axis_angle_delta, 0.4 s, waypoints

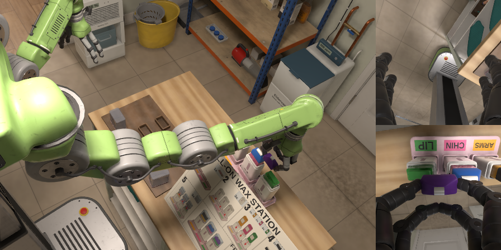R 641 -416 203, -1 1 -100, 20 98 0, 43, tips 19 -28 146, 18 31 146, -18 5 139, -18 -5 140. L 392 347 195, 0 0 -100, 42 -91 0, 126, tips 18 74 147, 18 -74 147, -18 -74 147, -18 74 147. Base. Camera 14 -590 1133, 42 38 -82, 77 -63 10

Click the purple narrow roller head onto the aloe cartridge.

right position: -0.8 -3.6 -2.5; rotation: -0.20 -0.50 -0.84 1.1; gripper: 2.8; thumb: 0.0 3.6 -1.6; index: -0.2 -5.2 -2.7; middle: 0.0 -2.3 -1.5; ring: 0.0 2.3 -1.5
left position: 0.0 0.0 0.0; rotation: -0.15 0.99 -0.07 0.1
base: 0.0 0.0 0.0
